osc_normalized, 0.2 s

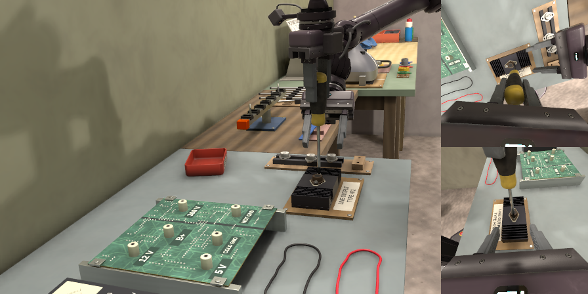R 429 -155 89, 11 78 -61, 99 -14 0, 60. L 437 -90 205, 0 0 -100, -56 -83 0, 31. Base. Camera 421 832 397, 21 -93 -30, -98 -20 -8

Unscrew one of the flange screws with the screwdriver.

[0.000, 0.000, 0.000, 0.000, 0.000, 0.000, -0.09, 0.001, 0.002, 0.021, 0.003, 0.000, -0.370, 0.99, 0.000, 0.000, 0.000]
